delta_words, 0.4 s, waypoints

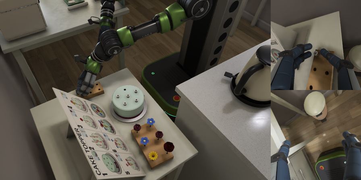R -172 703 878, -24 92 -31, -17 27 95, 126, tips 0 -75 146, 12 74 147, -12 74 147. L -227 681 567, -43 59 -68, -52 45 72, 20, tips 0 19 145, 12 -17 146, -12 -18 147. Base. Camera 730, 0 77 64, 100 0 0

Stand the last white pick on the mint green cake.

R right 0i500500500m500500500 L down 4 close 7t500496500i500504500m500506499 B500500500
